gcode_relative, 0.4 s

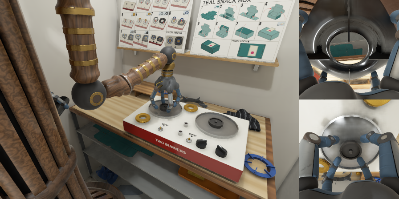R 376 -470 929, 1 0 -100, 95 32 0, 80, tips 0 -49 179, 53 0 179, -1 50 179, -50 0 179. L 220 165 944, 14 -10 -98, -17 98 -12, 195, tips 0 126 167, 127 0 167, 0 -127 168, -127 0 167. Base. Camera -374 -473 1362, 88 11 -47, 12 -99 -1

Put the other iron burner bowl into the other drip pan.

T1 G91 G1 X-10.3 Y-3.6 Z6.1 A0.0 B0.0 C0.0 S69.0
T1 M100 (middle) 1.0 -0.1 0.2
